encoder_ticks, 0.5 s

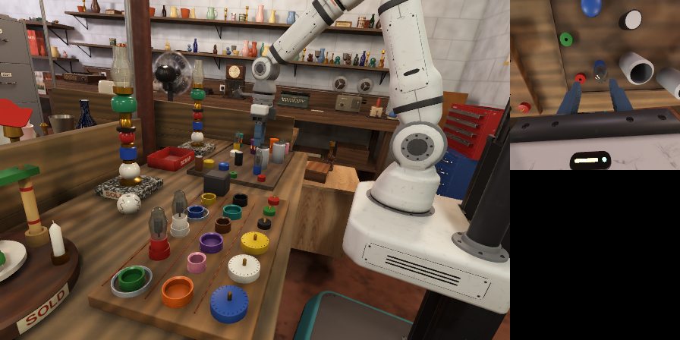R joints 5 16 118 1 46 -16, 496 -36 130, 0 1 -100, 18 -98 -1, 43. Torso joints 384. Camera 167 747 340, 37 -86 -35, -90 -42 9
2104,2234,3395,2054,2566,1868,43,384

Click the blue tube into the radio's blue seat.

2116,2242,3395,2049,2557,1859,43,384
